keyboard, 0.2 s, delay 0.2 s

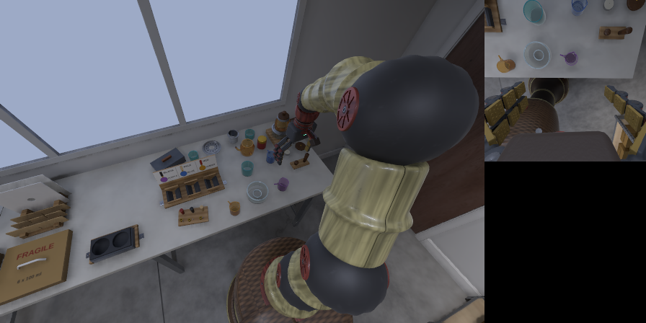R 210 639 506, 0 100 0, 91 0 41, 132. Base. Camera 1807, 0 80 60, 100 0 0

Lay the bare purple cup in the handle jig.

> r1 s2 B 4 -5 0.0
